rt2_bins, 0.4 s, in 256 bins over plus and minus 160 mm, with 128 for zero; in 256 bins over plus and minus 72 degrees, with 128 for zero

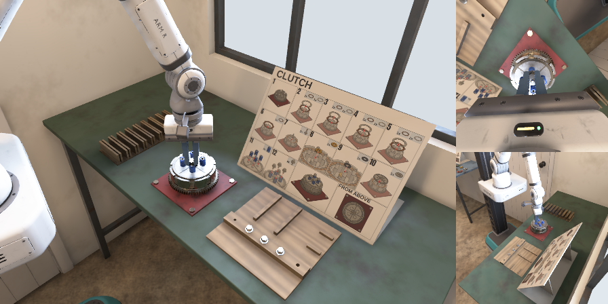R 505 -37 111, 0 0 -100, -85 53 0, 11. Camera 188 -643 672, 45 64 -62, 82 -57 1

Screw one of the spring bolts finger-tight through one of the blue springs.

0 129 128 128 128 128 43 255
